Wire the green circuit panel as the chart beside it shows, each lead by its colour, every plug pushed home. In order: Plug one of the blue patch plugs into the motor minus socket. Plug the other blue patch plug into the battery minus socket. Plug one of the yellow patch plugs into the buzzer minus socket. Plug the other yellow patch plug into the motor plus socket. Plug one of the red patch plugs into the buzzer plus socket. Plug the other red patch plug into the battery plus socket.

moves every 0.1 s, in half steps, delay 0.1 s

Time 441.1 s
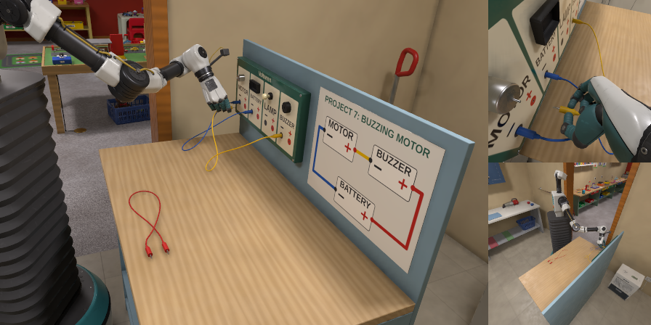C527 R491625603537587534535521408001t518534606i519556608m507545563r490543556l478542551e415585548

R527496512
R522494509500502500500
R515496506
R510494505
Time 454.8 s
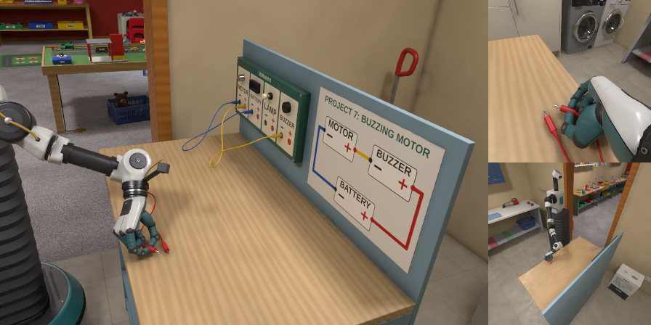C527 R451658441546586479459500409000t518535605i519556608m507544564r490541557l478541551e361596477

R513418506519496494500r499502499
R521416524526492491500t500502499
R529426549533488491500t500503499i501495497
R528442571533484493500t501502500i501496498
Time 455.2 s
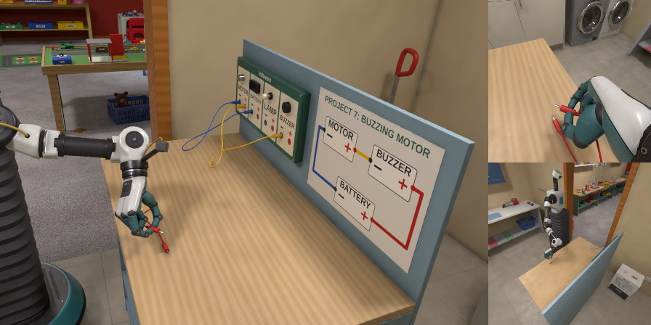C527 R455644446551586495463517409001t518535606i519557608m507545563r490542556l478542551e359593466

R528450581533480493500t501502499
R521452586532478493500
R515450588532476493500
R508450590528474495500t500503498
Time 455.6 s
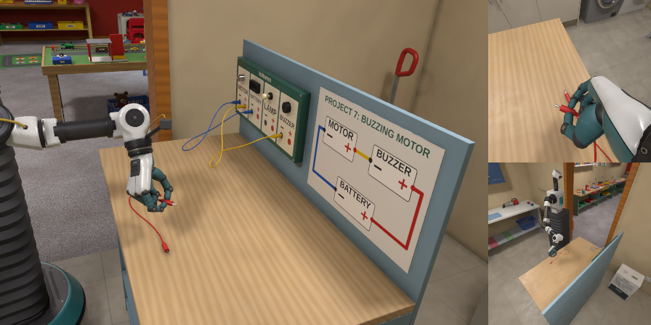C527 R459635463553582520476537410001t518534606i519557608m507545563r490543556l478542551e360591463

R505450589524472496500t500504498i501494497
R508454584521472495500t500503498i500495497
R515460575518474496500t501502499i501496498
R524474557514478497500t501501499i501497498
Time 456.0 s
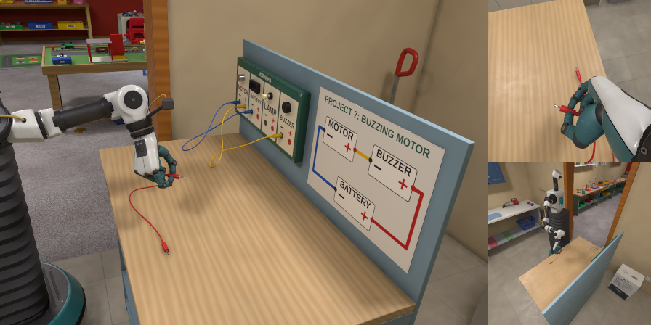C527 R461626479550576541493550414001t518535606i519556608m507545563r490543556l478542551e361590462

R535488535510484499500
R532496514
hold
hold
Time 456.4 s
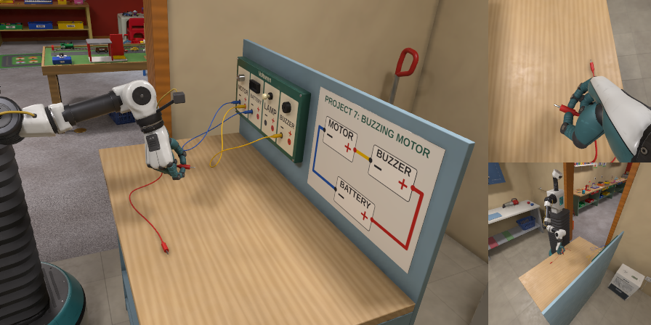C527 R467625484547574548500554416001t518535606i519557608m507545563r490543556l478542551e365589468

hold
hold
hold
R498498501 B500498502
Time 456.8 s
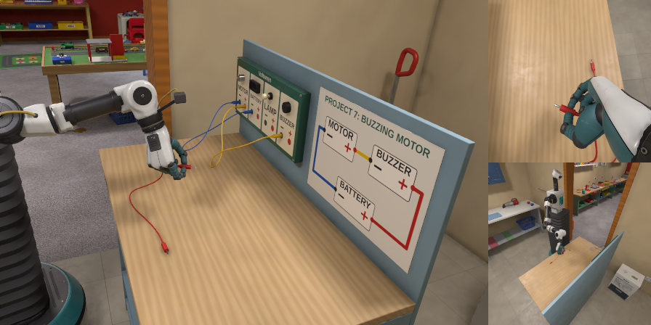C527 R467625484547574548500554416001t518535606i519557608m507545563r490543556l478542551e365589468

B501493507
B502484514
B504475522
B505468529
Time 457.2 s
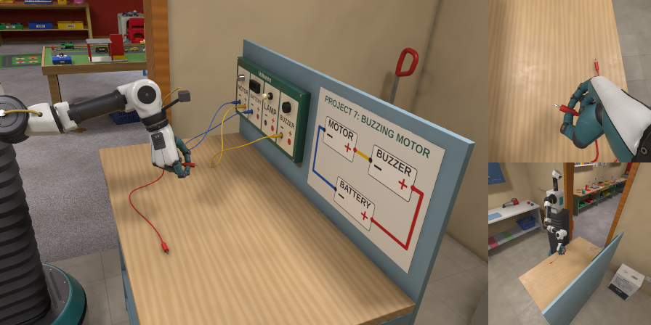C527 R472625487546574549503554416001t518535606i519557608m507545563r490543556l478542551e371589466

B507462536
B508456541
B508452544
B508450547
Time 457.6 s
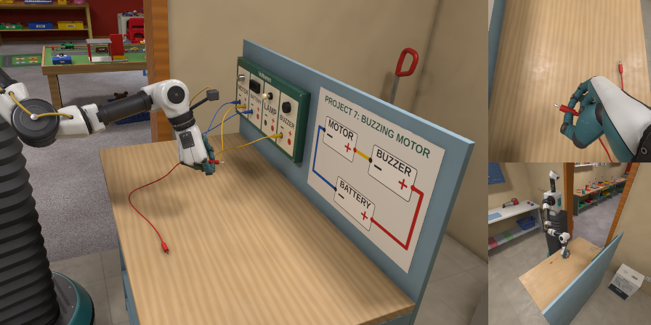C527 R489626496540574554512554417001t518535606i519557608m507545563r490543556l478542551e391589464

B509448549
B509448548
B509449546
B508453544
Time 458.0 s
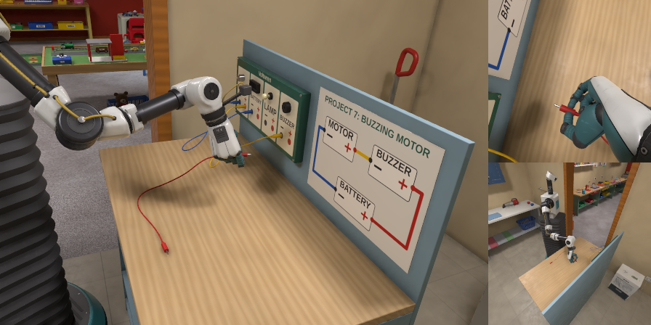C527 R508626509532574559524554419001t518535606i519557608m507545563r490543556l478542551e414589465

B508457540
B506464534
B505470528
R494494500502498499500 B503478521
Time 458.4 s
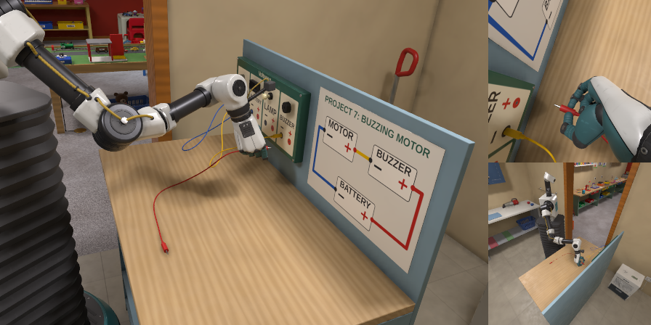C527 R520626522525574562532554422001t518535606i519557608m507545563r490543556l478542551e432590467

R494492500 B502485514
hold
hold
hold
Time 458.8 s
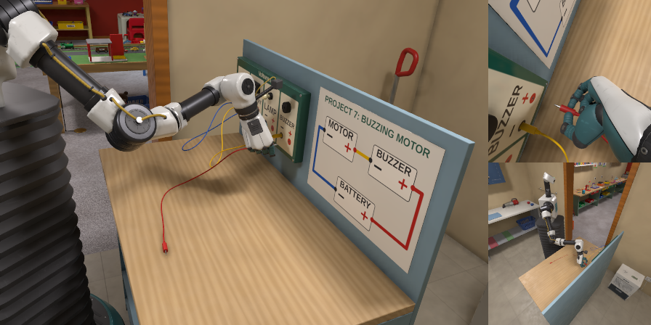C527 R523625525523574563535555424001t518535606i519557608m507545563r490543556l478542551e436589467

hold
hold
hold
R514498504500498500500
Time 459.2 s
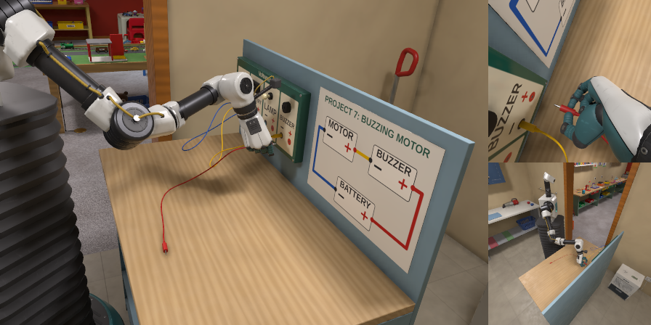C527 R522625525523574564535555424001t518535606i519557608m507545563r490543556l478542551e436589467

R525496511501496497500
R533496516501494497500
R533496516501494497500
R529496511
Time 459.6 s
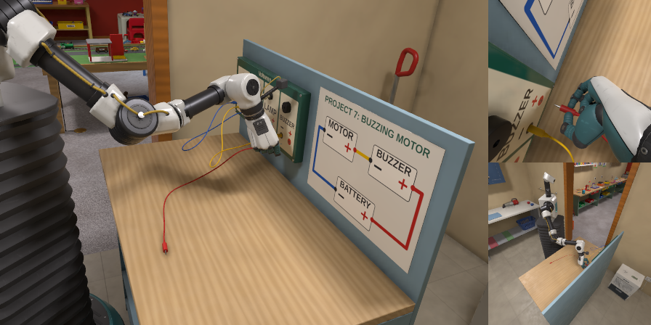C527 R528625527522573565538555425001t518535606i519557608m507545563r490543556l478542551e438587474

R522496509
R515496506
R510494505
R508494504
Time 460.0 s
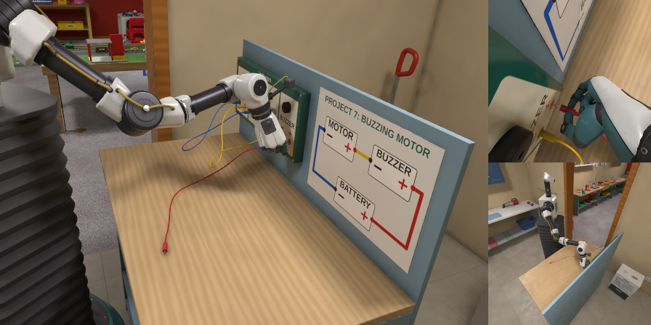C527 R532625529521573565538555426001t518535606i519557608m507545563r490543556l478542551e439585479

R506496504
R506496504
R505496502
R504494501t500501500i500495497
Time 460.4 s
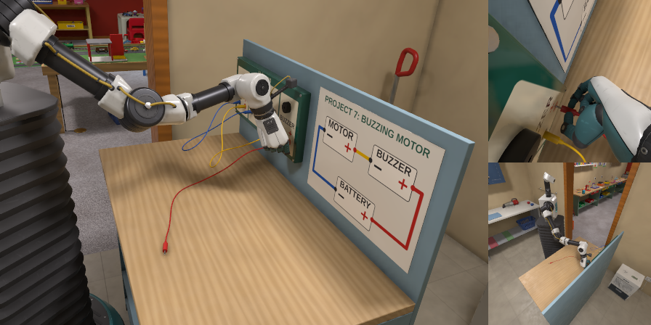C527 R534625529522573565538555426001t518535605i519557607m507545563r490543556l478542551e440584481

Rt500502500
Rt500504499i501494497
Rt501505498i501493496
Rt501506497
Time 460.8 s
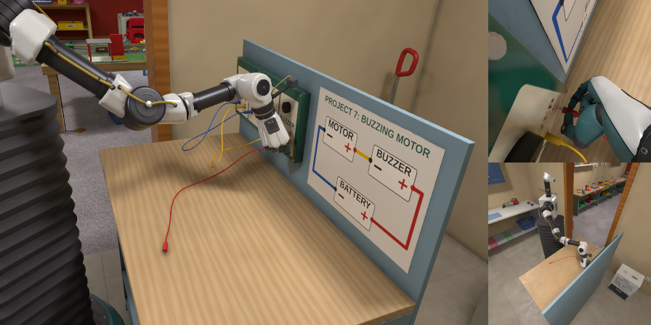C527 R534625529522573565538555426001t518534606i519556607m507545563r490543556l478542551e440584482

Rt502513493i503487492m500500501
R499496503t503520488i504481486
R499496503500502500500t503521487
R501494504500504500500t503523486i505479485m500500499
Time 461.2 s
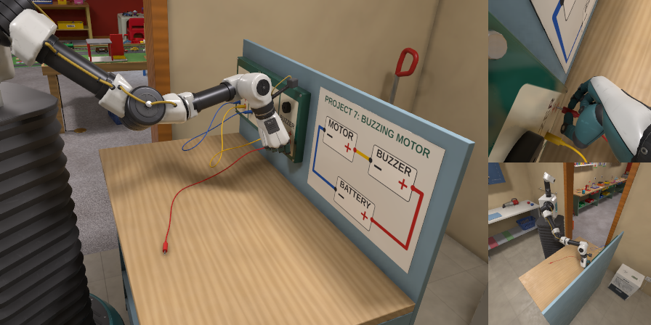C527 R534625530522573565538555426001t518534606i519556607m507545564r490543556l478542551e440583482

R503494503500506500500
R506494504499510498500
R508496506499512498500i505479483
R509496508500514500500
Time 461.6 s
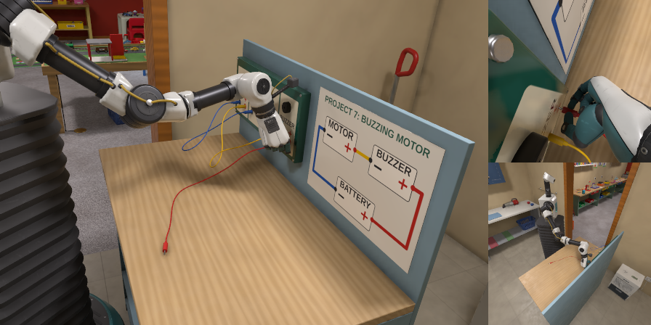C527 R535625530526573563534555423000t517535606i519556608m507545563r490543556l478542551e440583485

R513494506500516500500
R515494506500516500500
R517494507500514500500
R518494509500514500500
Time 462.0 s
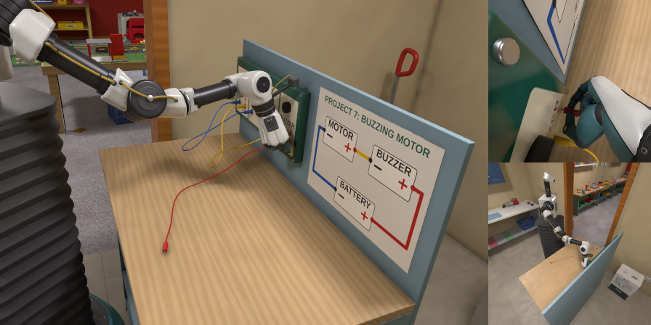C527 R537625531531573561526555421000t514536606i519556608m507545563r490543556l478542551e441581489

R518494509499514498500
R513494506499514498500
R508494504499510498500
hold
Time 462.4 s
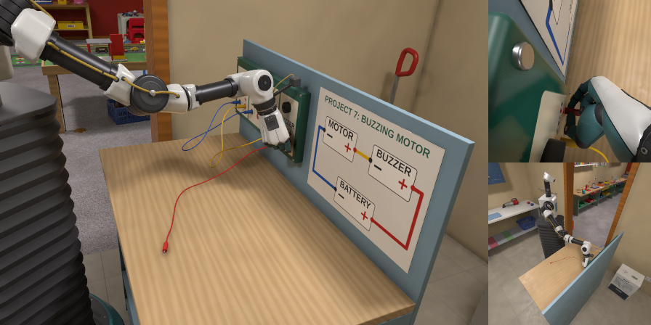C527 R538625531536573557520554418000t513536606i519556608m507545563r490543556l478542551e441579493

hold
R507494502t506517490i504483489
R504494501t502506497i501494497
R504496501t500499500i500501500
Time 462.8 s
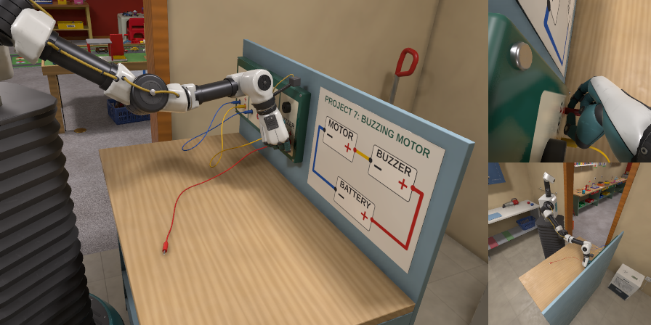C527 R538625531536573557519554418000t513535606i519556608m507545563r490543556l478542551e441579493

R502496499t500496501i500503500
R499500498t501494501i500505500
R495500498501500502500t503492501i499509500m500499505r500499502l501498502
R487492494t504492501i498510500m500498507r500498506l501497503
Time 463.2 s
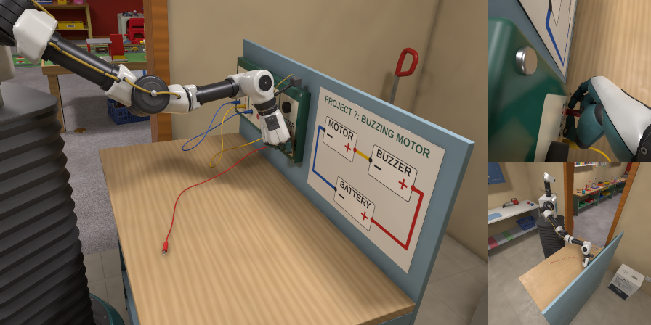C527 R539626531537573557519554418008t513530606i518561608m507544564r490542557l478541551e441579493

R475480489t504497500i499506500m500498508r500500505l500499504
R461470484497502499500t504499500i500501500m499500506r500499503l500499503
R449466475494504500500t501503500i500498500m499501504r500500502
R436468456490510501500m500501503r500500502l500500502
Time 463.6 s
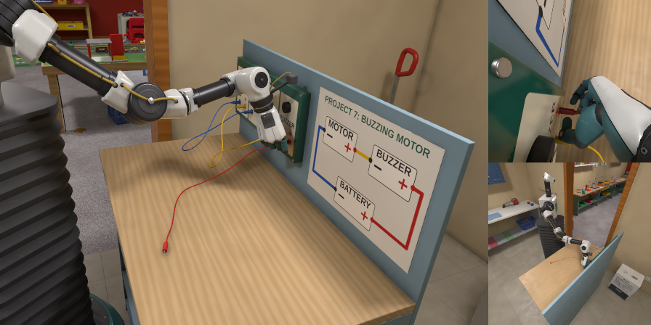C527 R533621528537574556518553417013t518526607i517566608m506543572r490541562l478539556e439584485

R432478437484516501500t499497500i499504500r500501503l500500502
R439502420480522503500r500500502
R452522409475524502500r500500502l501500502
R463538405475526502500i500501500
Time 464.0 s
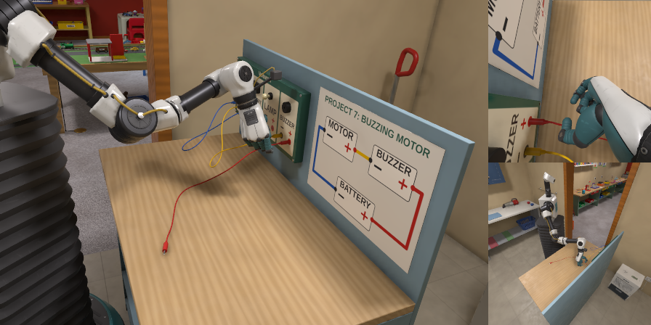C527 R522621514543580541507543410017t517524607i517570608m507543574r490541564l478539558e435590472

R470542407473528501500r500499501l501500502
R473546408473528501500r500499501
R472546406472528503500
R472548406473528503500
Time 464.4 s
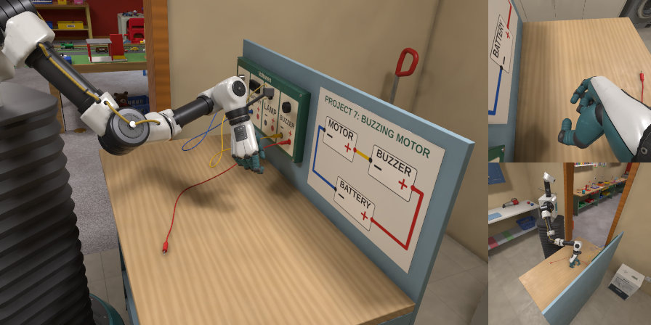C527 R518631495547586518489526404018t517524607i517570608m507543574r490540566l479539560e432593465

R475546407473528501500
R475546409475526500500
R474544412475524502500
R477542419479522501500
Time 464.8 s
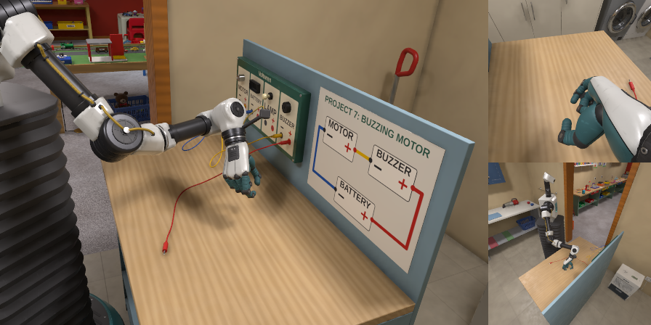C527 R513640476548588495473510404018t517524607i517570608m507543574r490540566l479539560e430595460

R480540431484518501500
R485540450487514500500
R488538466490510501500
R492526484
